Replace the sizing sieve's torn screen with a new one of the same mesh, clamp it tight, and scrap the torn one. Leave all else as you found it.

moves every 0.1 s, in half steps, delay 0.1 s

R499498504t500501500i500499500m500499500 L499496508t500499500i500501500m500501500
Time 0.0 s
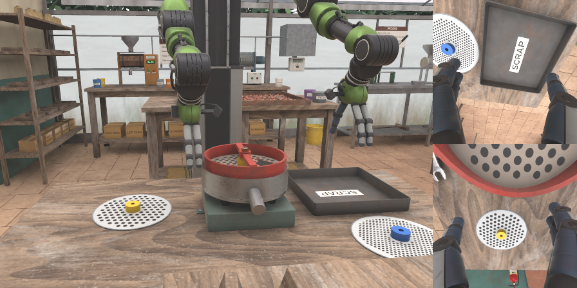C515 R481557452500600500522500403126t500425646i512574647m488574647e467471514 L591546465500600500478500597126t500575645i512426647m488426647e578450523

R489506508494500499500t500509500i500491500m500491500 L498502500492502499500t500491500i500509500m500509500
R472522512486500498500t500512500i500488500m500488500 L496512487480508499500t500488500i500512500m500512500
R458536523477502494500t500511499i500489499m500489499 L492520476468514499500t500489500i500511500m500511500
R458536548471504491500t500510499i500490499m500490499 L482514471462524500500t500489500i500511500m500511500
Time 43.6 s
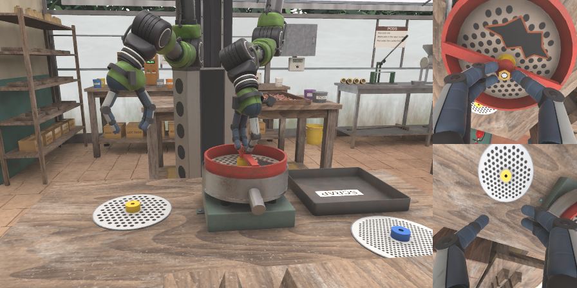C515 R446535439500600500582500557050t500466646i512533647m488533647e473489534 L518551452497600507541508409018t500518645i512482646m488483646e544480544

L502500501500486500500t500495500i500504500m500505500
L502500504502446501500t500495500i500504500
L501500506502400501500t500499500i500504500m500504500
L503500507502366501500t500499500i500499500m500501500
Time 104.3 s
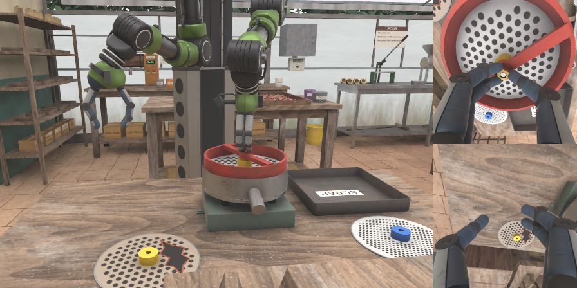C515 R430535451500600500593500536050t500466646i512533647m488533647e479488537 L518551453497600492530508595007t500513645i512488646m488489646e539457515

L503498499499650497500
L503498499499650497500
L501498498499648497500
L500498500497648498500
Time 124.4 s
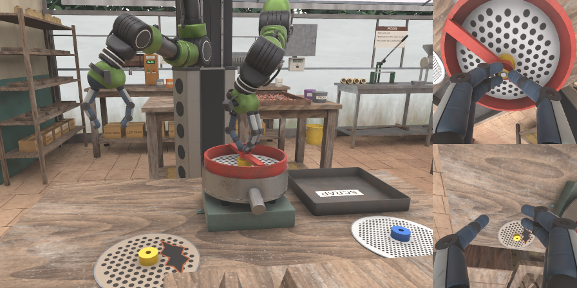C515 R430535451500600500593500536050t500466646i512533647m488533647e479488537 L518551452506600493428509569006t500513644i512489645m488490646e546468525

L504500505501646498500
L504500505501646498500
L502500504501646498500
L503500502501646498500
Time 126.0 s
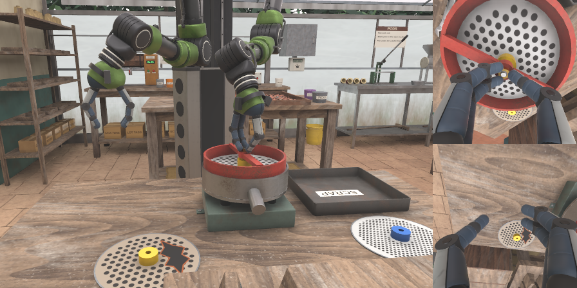C515 R430535451500600500593500536050t500466646i512533647m488533647e479488537 L518551451496600506556508418006t500513644i512489645m488491646e542479542

hold
hold
Lt500493498i500504499m500504499
L499494504t500498499i500501499m500501499
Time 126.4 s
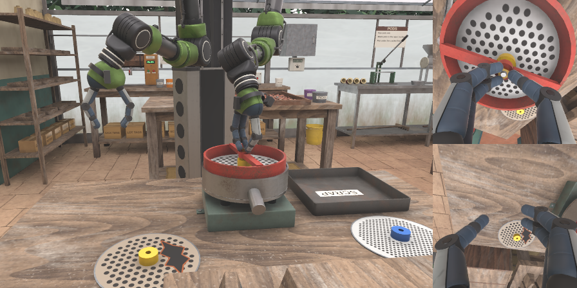C515 R430535451500600500593500536050t500466646i512533647m488533647e479488537 L518551451496600506550507414006t500513644i512489646m488490646e543480543

Lt500501500i500499500m500499500
L501492503t500502500i500498500m500498500
L501486503t500503500i500496500m500496500
L501474510500502500500t500504500i500495500m500495500
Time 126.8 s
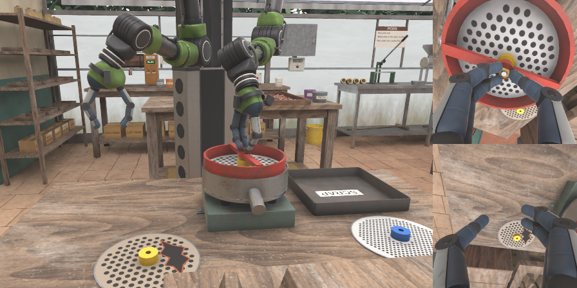C515 R430535451500600500593500536050t500466646i512533647m488533647e479488537 L518550451496600506550507414010t500515644i512487646m488489646e543480543

L499460538498508499500t500513501i500487501m500484501
L498452575498514499500t500512501i500486501m500485501
L498462616498520499500t500509501
L497480644500522500500t500505500m500494500
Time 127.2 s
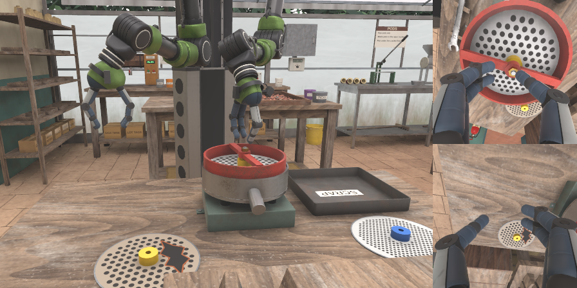C515 R430535451500600500593500536050t500466646i512533647m488533647e479488537 L518544459497600505546506411035t500527645i512475646m488475647e545483549

L497494658500524500500
L497502661500524500500
L498514656498524499500
L497534646498524499500
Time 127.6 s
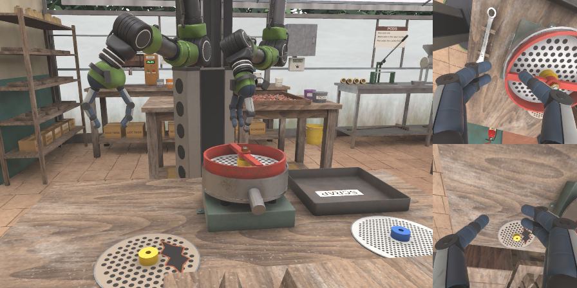C515 R430535451500600500593500536050t500466646i512533647m488533647e479488537 L518542485498600505533505406042t500530645i512472647m488471647e553490572

L497572620500524500500
L499608588500522500500
L500634550500520500500
L500640522500516500500
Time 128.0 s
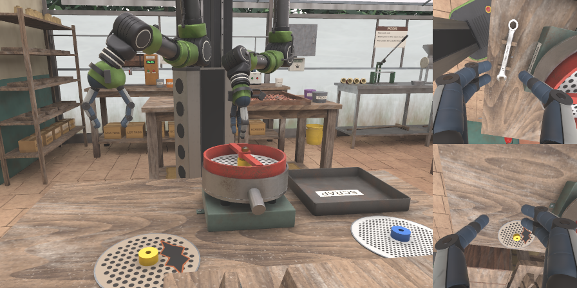C515 R430535451500600500593500536050t500466646i512533647m488533647e479488537 L518555504499600504519504402042t500530645i512471647m488471647e563490589

L498620506500512500500
L499592502500508500500
L499554502
L501526503
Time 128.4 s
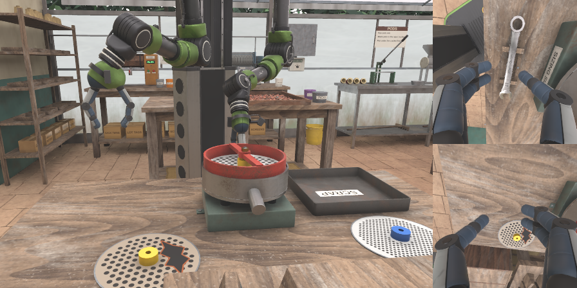C515 R430535451500600500593500536050t500466646i512533647m488533647e479488537 L518575505500600505512505401042t500530645i512471647m488471647e562491588

hold
hold
hold
hold
hold
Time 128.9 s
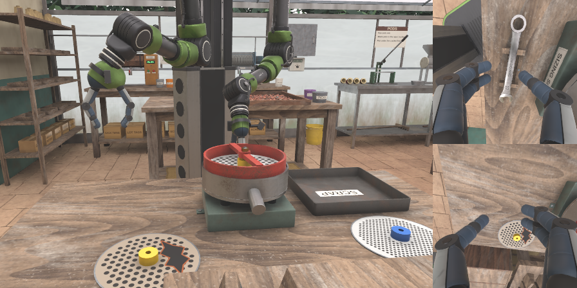C515 R430535451500600500593500536050t500466646i512533647m488533647e479488537 L518577506500600504512504401042t500530645i512471647m488471647e561491587

L500500500
L501500498
hold
L500498500
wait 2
L490518493500504500500t500496500i500505500m500505500
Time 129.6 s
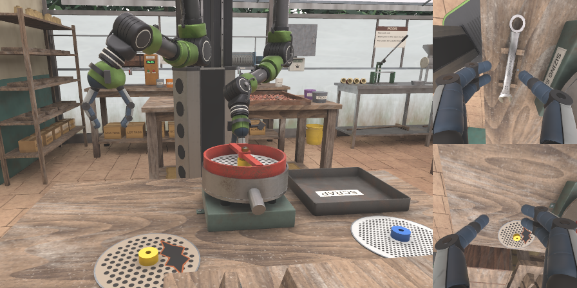C515 R430535451500600500593500536050t500466646i512533647m488533647e479488537 L518577505500600504512504401042t500530645i512471647m488471647e561491587

L482538483502504501500
L480552482502504501500t500496500i500505500m500505500
L486556488t500499500i500501500m500502500
L493552496500502500500t500495499i500504499m500504499
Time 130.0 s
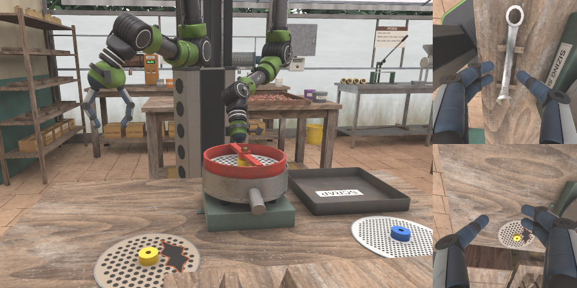C515 R430535451500600500593500536050t500466646i512533647m488533647e479488537 L515582503499600505510505401034t500527645i512476647m488475647e558491583

L498546499t500499500i500501500m500502500
L501530503t500495499i500504499m500504499
Lt500500501i500499501m500499501
Lm500499501
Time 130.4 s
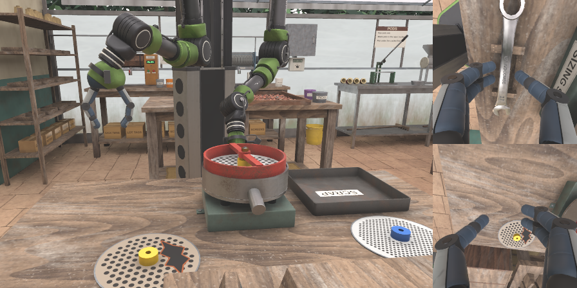C515 R430535451500600500593500536050t500466646i512533647m488533647e479488537 L514590502500600505509505401028t500524645i512478646m488478646e555490578

Lm500498501
Li500499500m500499500
L500500500t500496500i500505500m500506500
L502504501t500488500i500512500m500512500
L502506501t500493498i500506498m500507498
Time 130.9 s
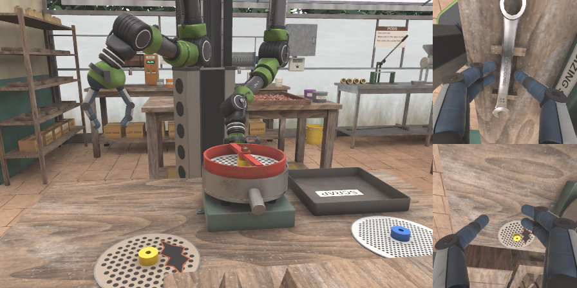C515 R430535451500600500593500536050t500466646i512533647m488533647e479488537 L515591502500600505509505401025t500522646i512479647m488480647e555490578

Lt500497499i500503499m500504499
Lt500496499i500503499m500505499
Lt500487495i500511497m500511496
Lt500478490i500518494m500518493
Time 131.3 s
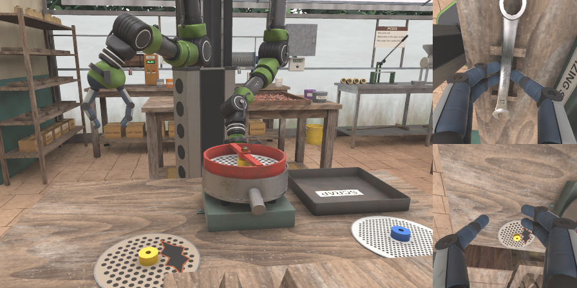C515 R430535451500600500593500536050t500466646i512533647m488533647e479488537 L515592502499600505509505401014t500516645i512485646m488485647e555490578

Lt500474486i500521491m500522490
Lt500475487
hold
hold
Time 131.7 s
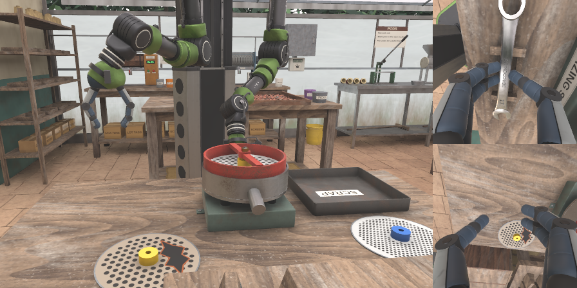C515 R430535451500600500593500536050t500466646i512533647m488533647e479488537 L515592502500600505509505401011t500514644i512486646m488486646e555490578

L502496501
L502494501
L501486503
L499482502
L499484502
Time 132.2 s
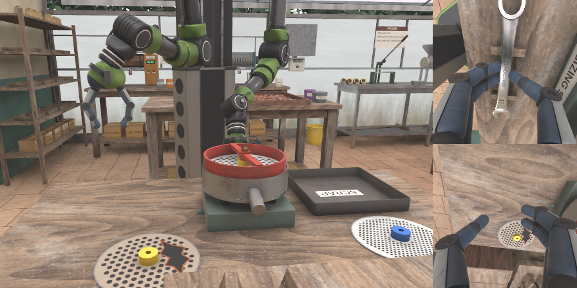C515 R430535451500600500593500536050t500466646i512533647m488533647e479488537 L515591502500600505509505401011t500514644i512486646m488486646e555490578

hold
hold
hold
L502458501500494500500
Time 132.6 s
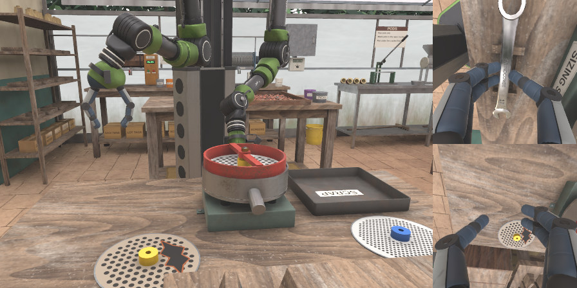C515 R430535451500600500593500536050t500466646i512533647m488533647e479488537 L515589502500600505509505401011t500514644i512486646m488486646e556490579

L502414501500488500500
L499372502499480502500
L501352503500476500500
L501346498502468501500
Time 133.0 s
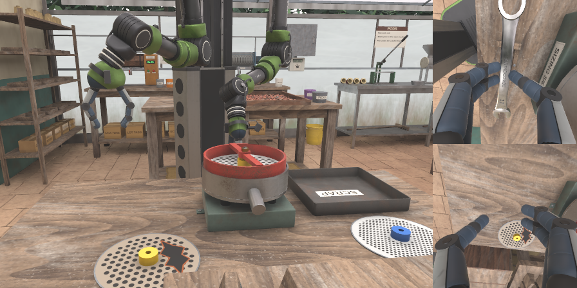C515 R430535451500600500593500536050t500466646i512533647m488533647e479488537 L515575502499600505517505402011t500514644i512486646m488486646e559491583

L504350493502458501500
L506378480502438501500
L508410469503418499500
L510448459503406499500
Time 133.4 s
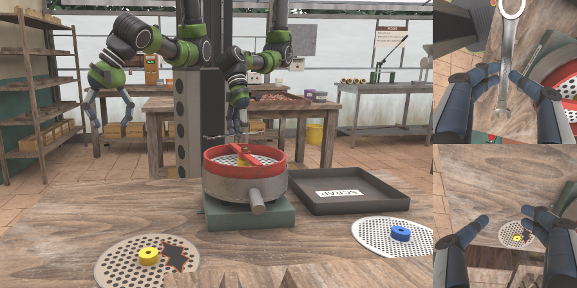C515 R430535451500600500593500536050t500466646i512533647m488533647e479488537 L516551500497600505543506410011t500514644i512486646m488486646e560491585

L512472456503400499500
L514488454502400501500
L514496454502402501500
L512508460502412501500t500477489i500521490m500522490
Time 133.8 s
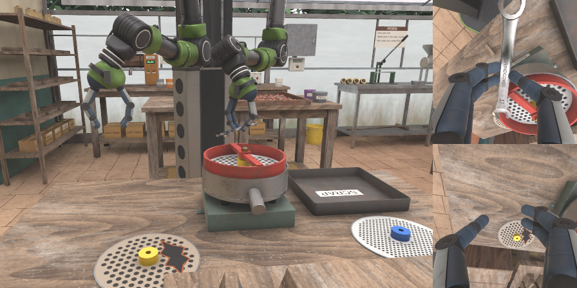C515 R430535451500600500593500536050t500466646i512533647m488533647e479488537 L517546493493600503586508449011t500514644i512486646m488486646e553490574

L511518469500428500500
L508518481501454498500
hold
hold
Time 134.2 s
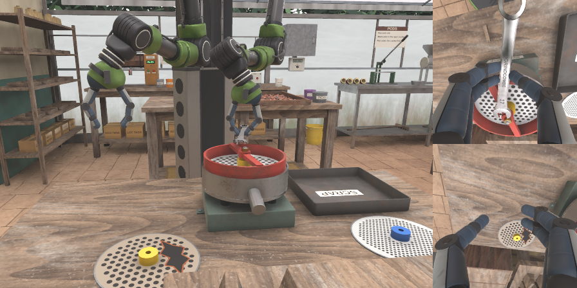C515 R430535451500600500593500536050t500466646i512533647m488533647e479488537 L519549487492600501599508486011t500514644i512486646m488486646e548488564

hold
hold
hold
hold
L499498504
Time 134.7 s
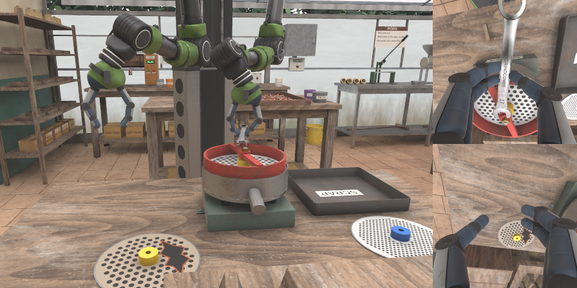C515 R430535451500600500593500536050t500466646i512533647m488533647e479488537 L519549487493600502599508487011t500514644i512486646m488486646e548488563

hold
hold
L493502493498490503500
L485506483498480506500
L483508475498478506500
